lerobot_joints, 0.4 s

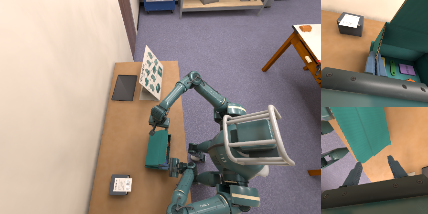R joints 120 24 -99 86 -63 96 -25, 462 -85 302, 0 0 -100, 100 -7 0, 65. L joints 108 21 -137 138 -164 94 136, 437 119 124, 91 1 -41, 1 -100 0, 2. Torso joints 400. Base. Camera 395 206 1135, 9 -46 -88, -99 -14 -3
{"right_j1.pos": 120.4, "right_j2.pos": 23.7, "right_j3.pos": -99.0, "right_j4.pos": 85.6, "right_j5.pos": -62.8, "right_j6.pos": 96.0, "right_j7.pos": -24.7, "right_grip.pos": 59, "left_j1.pos": 108.4, "left_j2.pos": 21.1, "left_j3.pos": -137.5, "left_j4.pos": 138.2, "left_j5.pos": -164.4, "left_j6.pos": 94.1, "left_j7.pos": 136.5, "left_grip.pos": 2, "t1.pos": 400.0, "forward.pos": 0.0, "left.pos": 0.0, "turn_left.pos": 0.0}

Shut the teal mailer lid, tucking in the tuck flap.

{"right_j1.pos": 116.5, "right_j2.pos": 8.2, "right_j3.pos": -96.8, "right_j4.pos": 72.9, "right_j5.pos": -63.0, "right_j6.pos": 92.2, "right_j7.pos": -25.7, "right_grip.pos": 59, "left_j1.pos": 108.3, "left_j2.pos": 21.2, "left_j3.pos": -137.3, "left_j4.pos": 137.9, "left_j5.pos": -163.7, "left_j6.pos": 93.4, "left_j7.pos": 136.4, "left_grip.pos": 3, "t1.pos": 400.8, "forward.pos": 0.0, "left.pos": -0.1, "turn_left.pos": 0.0}
